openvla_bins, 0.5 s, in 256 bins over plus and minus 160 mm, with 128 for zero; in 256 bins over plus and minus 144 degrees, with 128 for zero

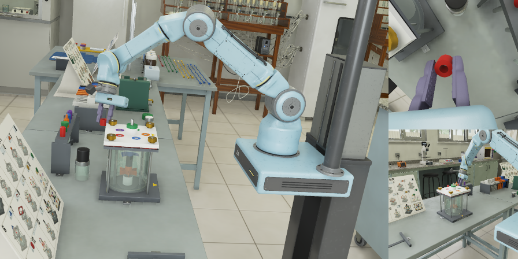R -313 -35 1543, -19 98 -5, -97 -18 16, 22. Base. Camera 1421, 12 -95 -29

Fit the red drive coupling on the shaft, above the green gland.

201 94 60 127 130 129 50 128 128 128
